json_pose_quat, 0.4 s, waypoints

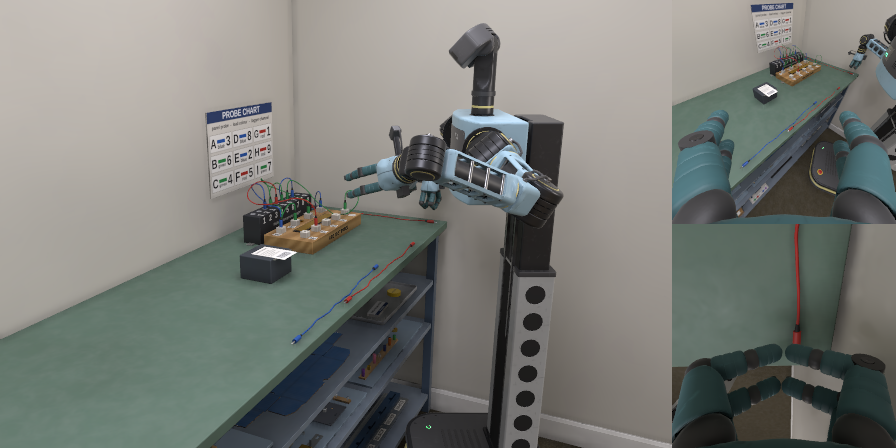R 100 -560 54, 0 0 -100, -43 -90 0, 2, tips 19 -9 109, 19 9 109, -19 5 108, -19 -11 109. L 360 462 392, 31 -86 -40, -94 -34 0, 112, tips 19 66 131, 19 -66 131, -19 -66 131, -19 66 131. Base. Camera 443 1759 685, 1 -96 -28, -100 -1 0
{"right": {"position": [0.100, -0.560, 0.054], "rotation": [0.002, -0.975, 0.221, 0.002], "gripper": 0.002, "thumb": [0.019, -0.009, 0.109], "index": [0.019, 0.009, 0.109], "middle": [-0.019, 0.005, 0.108], "ring": [-0.019, -0.011, 0.109]}, "left": {"position": [0.360, 0.462, 0.392], "rotation": [0.312, 0.685, -0.482, 0.448], "gripper": 0.112, "thumb": [0.019, 0.066, 0.131], "index": [0.019, -0.066, 0.131], "middle": [-0.019, -0.066, 0.131], "ring": [-0.019, 0.066, 0.131]}, "base": [0.000, 0.000, 0.000]}

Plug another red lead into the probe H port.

{"right": {"position": [0.119, -0.580, 0.014], "rotation": [-0.003, -0.974, 0.225, 0.000], "gripper": 0.024, "thumb": [0.019, -0.020, 0.109], "index": [0.019, 0.020, 0.109], "middle": [-0.019, 0.019, 0.109], "ring": [-0.019, -0.018, 0.109]}, "left": {"position": [0.361, 0.461, 0.392], "rotation": [0.312, 0.686, -0.481, 0.448]}}
